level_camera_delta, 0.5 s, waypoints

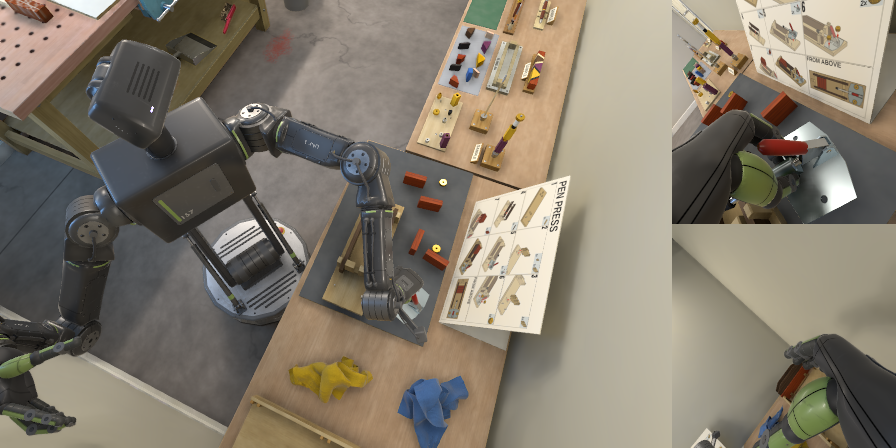R -449 607 -9, 99 9 13, 14 -5 -99, 96, tips 15 -12 123, 21 106 124, 4 106 125, -13 107 122, -28 104 102. L 165 922 197, 0 100 0, -72 0 -69, 9, tips 16 -34 124, 23 -58 125, 6 -57 125, -10 -40 59, -21 -39 54. Base. Camera 1030, -2 92 40, 100 2 0

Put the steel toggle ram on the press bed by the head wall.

R500500500 L437496520500568501491t501480493i498509497m499511495r500500499l500499500 B500500500
